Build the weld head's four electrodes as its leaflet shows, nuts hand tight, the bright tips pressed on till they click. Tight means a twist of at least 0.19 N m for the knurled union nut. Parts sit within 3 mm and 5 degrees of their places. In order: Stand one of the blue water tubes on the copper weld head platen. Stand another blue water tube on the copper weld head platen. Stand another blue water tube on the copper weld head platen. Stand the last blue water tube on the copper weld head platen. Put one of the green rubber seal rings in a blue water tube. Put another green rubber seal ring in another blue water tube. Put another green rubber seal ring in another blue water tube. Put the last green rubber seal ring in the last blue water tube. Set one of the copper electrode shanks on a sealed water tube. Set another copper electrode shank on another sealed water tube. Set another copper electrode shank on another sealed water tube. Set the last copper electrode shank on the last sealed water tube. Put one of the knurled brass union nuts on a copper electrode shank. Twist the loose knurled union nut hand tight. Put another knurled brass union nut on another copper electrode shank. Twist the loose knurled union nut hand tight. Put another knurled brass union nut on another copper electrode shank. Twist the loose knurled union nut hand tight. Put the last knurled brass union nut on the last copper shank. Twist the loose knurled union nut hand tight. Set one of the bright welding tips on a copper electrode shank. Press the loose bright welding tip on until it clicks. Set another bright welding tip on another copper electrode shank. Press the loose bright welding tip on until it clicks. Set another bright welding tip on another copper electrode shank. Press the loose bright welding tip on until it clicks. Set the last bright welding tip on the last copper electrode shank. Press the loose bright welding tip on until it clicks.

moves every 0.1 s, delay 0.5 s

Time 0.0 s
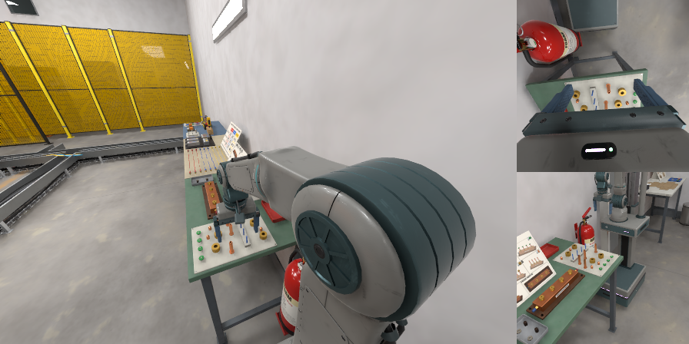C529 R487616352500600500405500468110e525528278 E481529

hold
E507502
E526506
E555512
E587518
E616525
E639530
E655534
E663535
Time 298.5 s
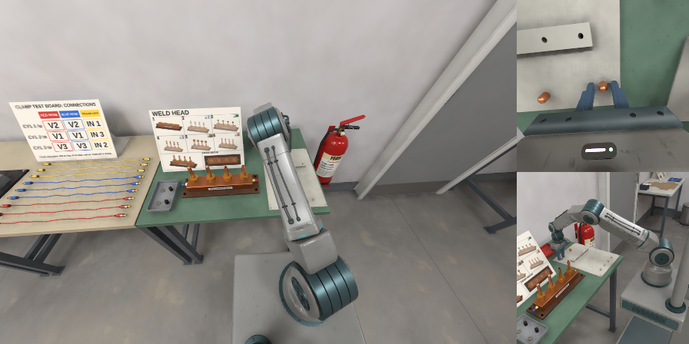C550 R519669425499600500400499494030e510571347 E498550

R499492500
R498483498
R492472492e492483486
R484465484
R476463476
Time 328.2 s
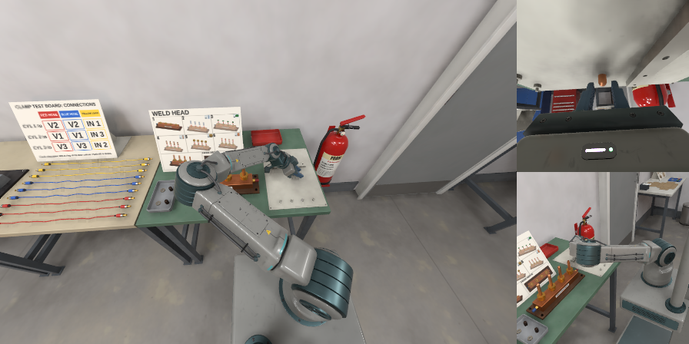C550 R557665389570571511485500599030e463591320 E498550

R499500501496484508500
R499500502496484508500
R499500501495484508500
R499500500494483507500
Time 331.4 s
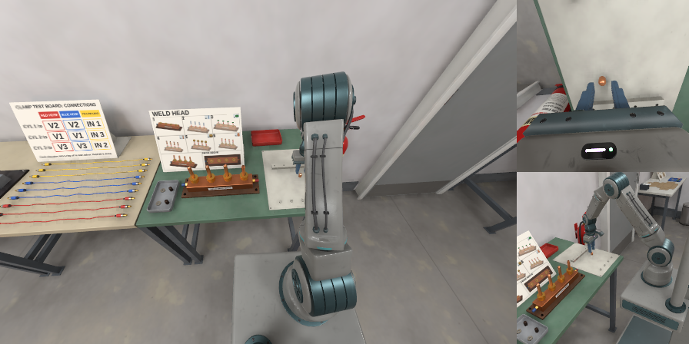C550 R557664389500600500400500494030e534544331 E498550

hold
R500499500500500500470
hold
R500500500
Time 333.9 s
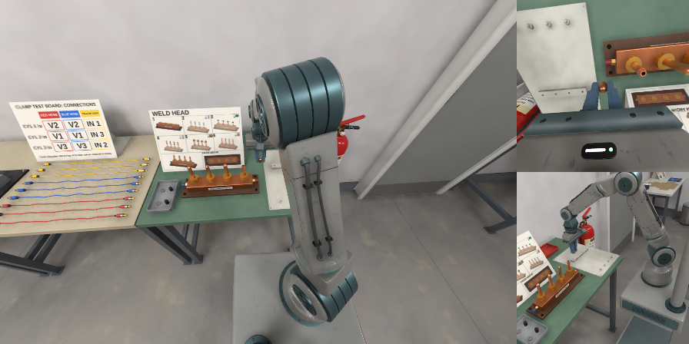C550 R501633381500600501400500494015e515532305 E498550

hold
hold
hold
R501506496
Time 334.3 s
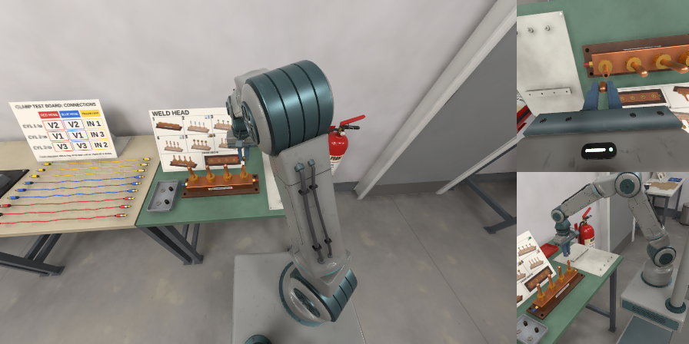C550 R489631379500600500400500494015e512532304 E498550

R501511493
R501512494
R500509498
R500507500
R500506500
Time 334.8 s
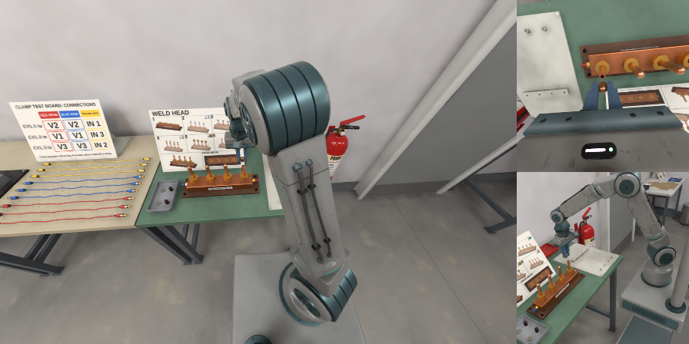C550 R488631379500600500400500494015e511532304 E498550

R501506500
R501507500
hold
hold
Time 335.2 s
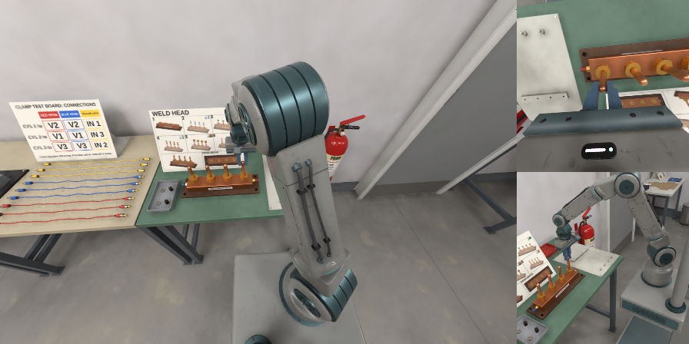C550 R488635377500600501400500494015e511533304 E498550

hold
R500502500
R500500500500500500515
hold
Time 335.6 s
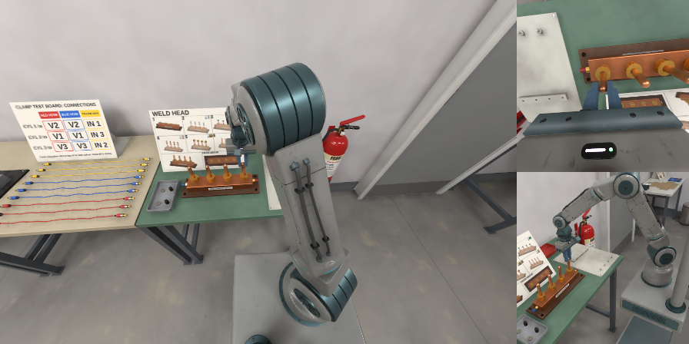C550 R488637377499600501400499494015e510533305 E498550

hold
hold
R500498500
R500489500
R500481500
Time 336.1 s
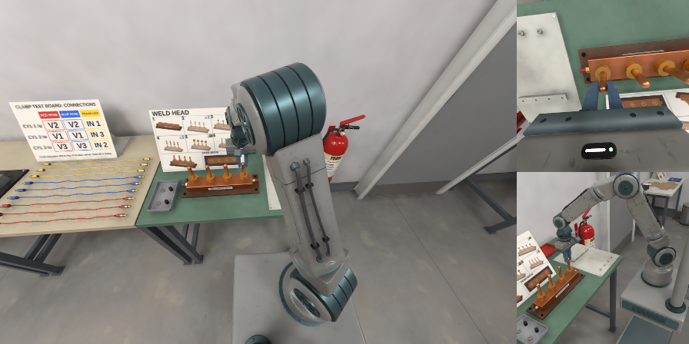C550 R488637377499600501400500494029e511533305 E498550

R501485500
R501495500
hold
R500500500500500500470
hold
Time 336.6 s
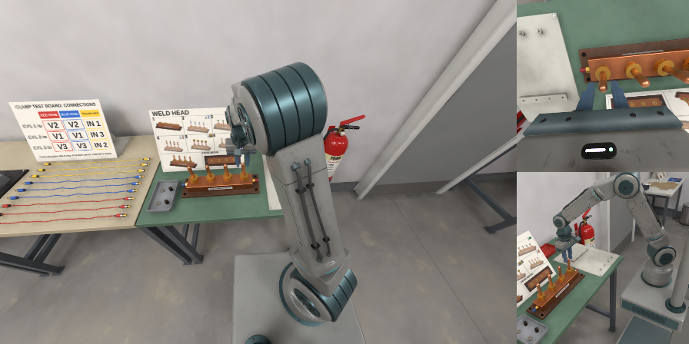C550 R488634377499600501400499494030e512532303 E498550

hold
hold
R500501500
R500503500
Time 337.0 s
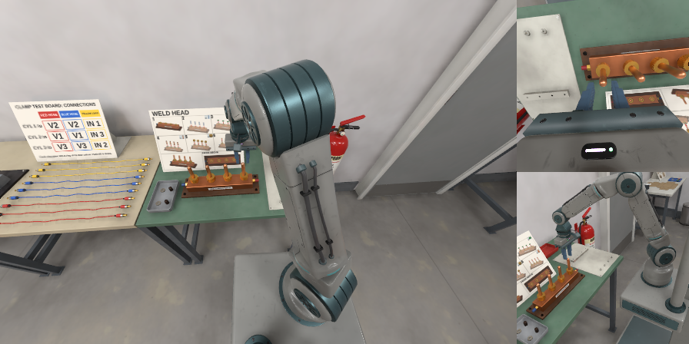C550 R488632377499600501400499494025e512532303 E498550

R500506500
R500508500
R500509500
R500511500
R500514500499500499500
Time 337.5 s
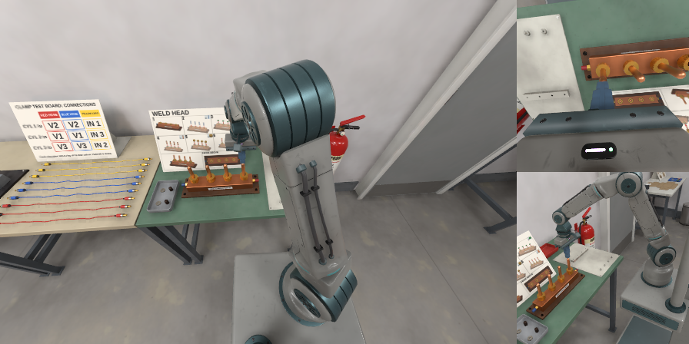C550 R488632377499600501400499494000e512532303 E498550

hold
hold
hold
R501503499
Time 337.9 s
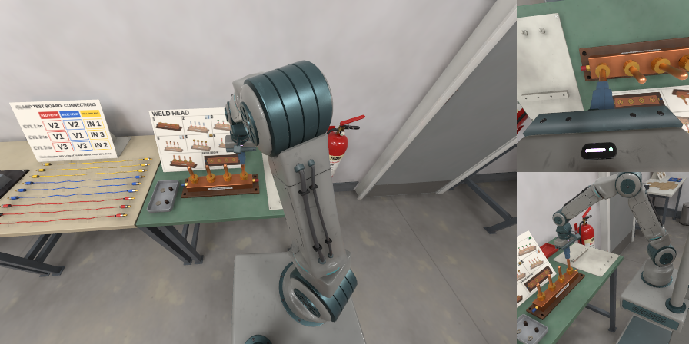C549 R488634378499600501400499494000e511532304 E498550

R501496500499500500530
R500495500
hold
hold
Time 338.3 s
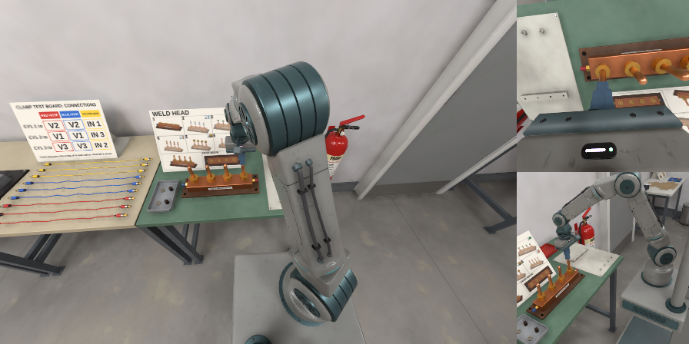C549 R488634378499600501400500494000e511533305 E498550

R500501500
R501508500
R500515500
R500514500
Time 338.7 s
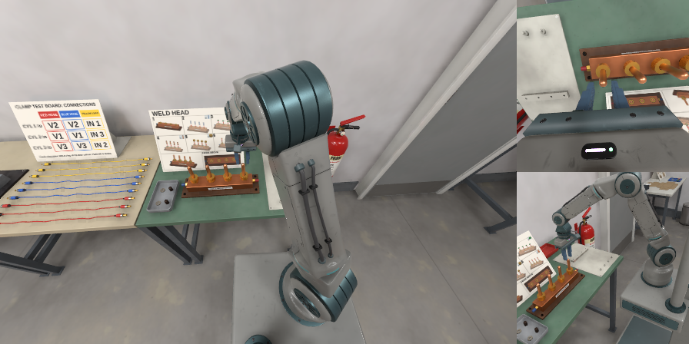C550 R488633377499600500400499494030e512532304 E498550

R500507500
hold
hold
R500500500500500500470
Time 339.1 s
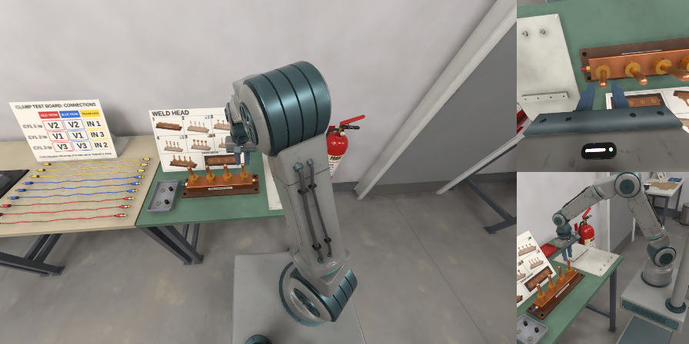C550 R488635377499600500400500494030e512532304 E498550

R500500500
hold
hold
hold
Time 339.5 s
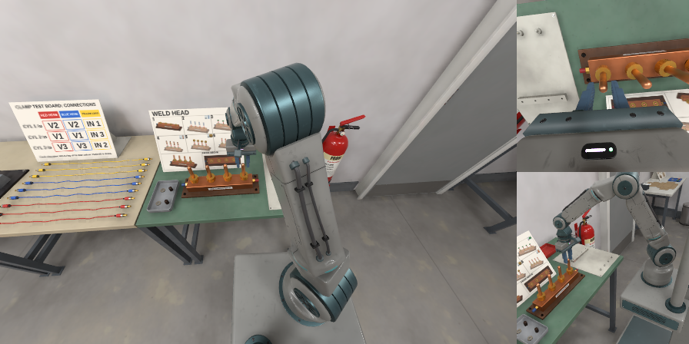C550 R488638377499600500400499494030e511533305 E498550

hold
R500499500
R500497500
hold
hold
R500497500500500500515
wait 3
R500497500e497499497
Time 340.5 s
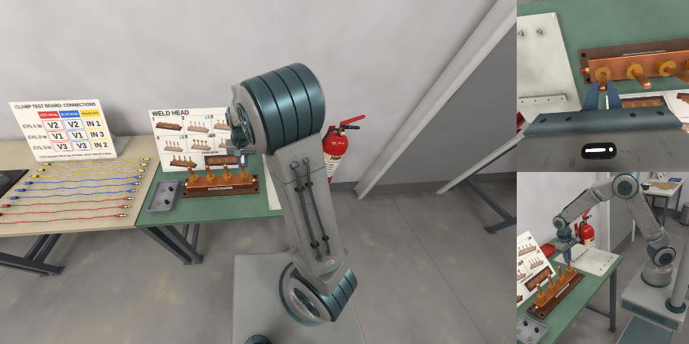C550 R488638377500600500400500494015e511533305 E498550

R501489500
R499480498
R497473496
R491466491
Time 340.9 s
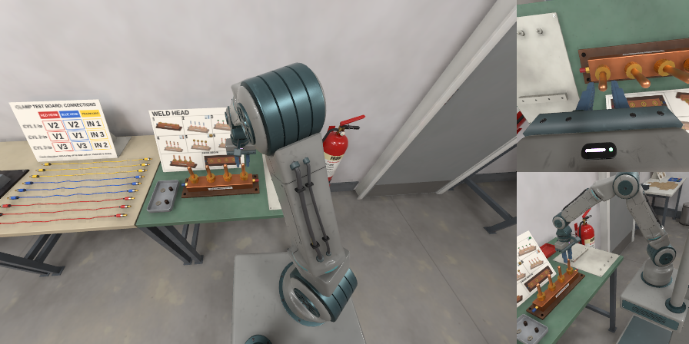C550 R488637377500600500400500494030e511533305 E498550

R485459485
R482458482500500500530
R483463482
R486474485
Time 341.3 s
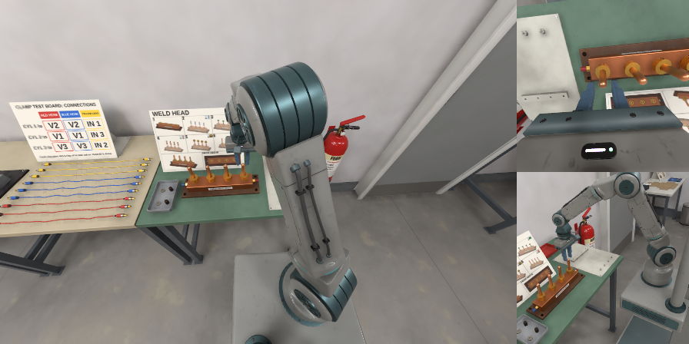C550 R488633377500600500400500494030e511532303 E498550

R489485489
R494494494
R497498498
hold
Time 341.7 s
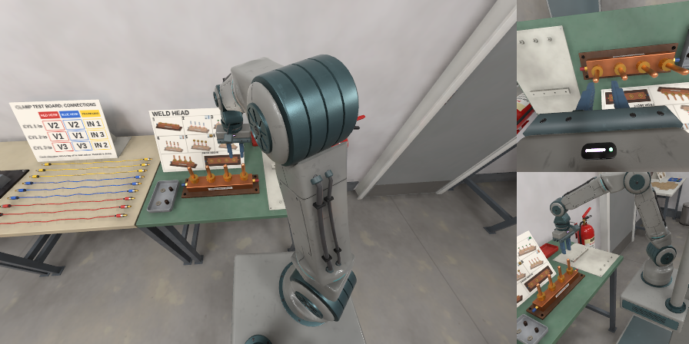C550 R481615371499600501400500494053e516527294 E498550

hold
hold
hold
hold
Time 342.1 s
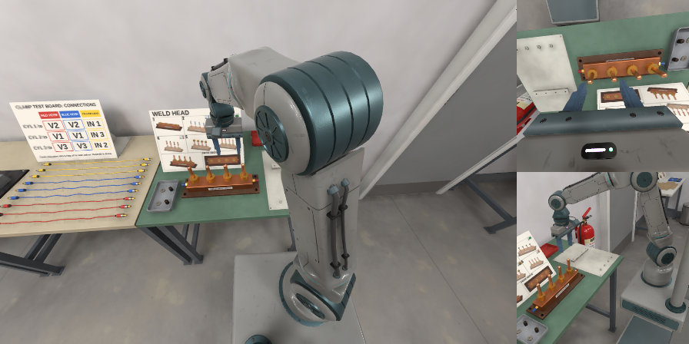C550 R478609366500600501400500494060e517527291 E498550

hold
hold
hold
hold
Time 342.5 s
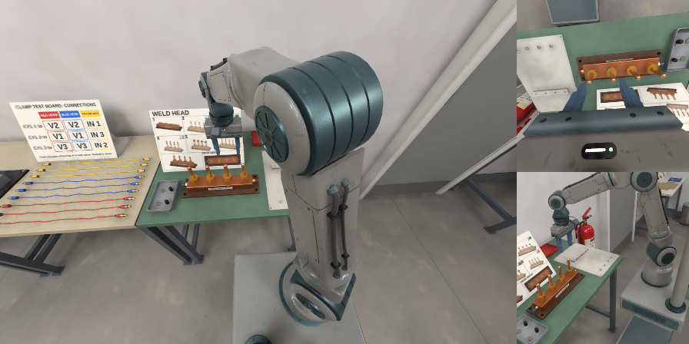C550 R477609366500600500400500494060e517527291 E498550

hold
hold
hold
hold
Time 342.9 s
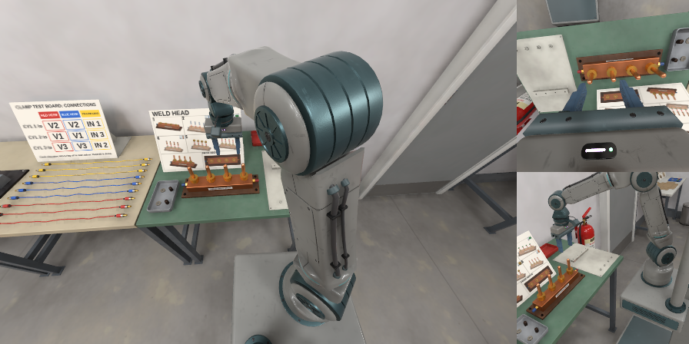C550 R477609366500600500400500494060e517527291 E498550

done
